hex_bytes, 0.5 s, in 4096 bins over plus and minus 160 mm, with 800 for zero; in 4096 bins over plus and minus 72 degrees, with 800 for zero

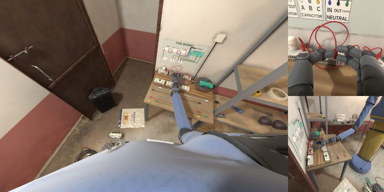R 408 867 877, 27 17 95, 96 -2 -27, 3, tips 0 -14 159, 15 10 160, -15 12 161. Base. Camera 1735, 0 84 54, 100 0 0

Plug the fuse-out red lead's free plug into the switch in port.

8708B39BE800800800FFF800800800800800800800800800800800800
